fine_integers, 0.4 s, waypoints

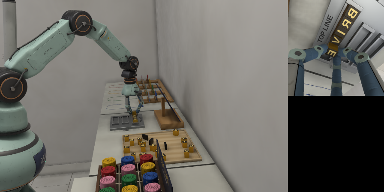R 437 367 854, -1 2 -100, -100 4 1, 15, tips 0 -26 146, 8 6 147, -7 7 148. Base. Camera 404 -1138 1326, 6 96 -25, 99 -8 -6
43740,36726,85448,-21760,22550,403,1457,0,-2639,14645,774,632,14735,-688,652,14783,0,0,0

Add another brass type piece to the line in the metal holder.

43771,36732,83993,-21751,22546,402,25,0,-1292,14094,477,-311,14398,-495,-283,14508,-5,14,0
